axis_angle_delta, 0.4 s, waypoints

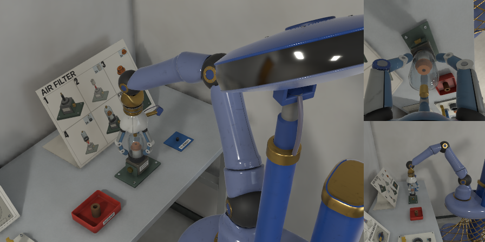R 522 -95 108, -1 1 -100, -59 81 2, 56, tips 0 -36 146, 31 18 146, -32 18 147. Base. Camera -275 736 1138, 46 -63 -63, -81 -59 0

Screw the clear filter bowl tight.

position: 0.0 0.0 0.0; rotation: 0.01 -0.01 1.00 51.6; gripper: 5.3; thumb: 0.0 0.2 0.0; index: -0.2 -0.1 0.0; middle: 0.3 -0.1 0.0
